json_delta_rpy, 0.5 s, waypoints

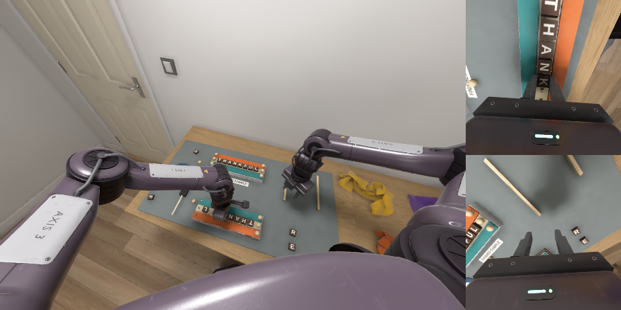R 380 -340 947, 0 0 -100, -94 -33 0, 47. L 385 -47 863, 0 0 -100, -86 51 0, 25. Base. Head -14 50. Camera 130 -22 1576, 62 -16 -77, -25 -97 0

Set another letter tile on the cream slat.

{"right": {"position": {"x": -0.4, "y": 0.7, "z": 0.1}}, "left": {"position": {"x": 0.0, "y": 0.0, "z": -6.0}, "grip": 0.37}, "base": {"forward": -0.1, "left": 0.1, "turn_left": 0.0}}
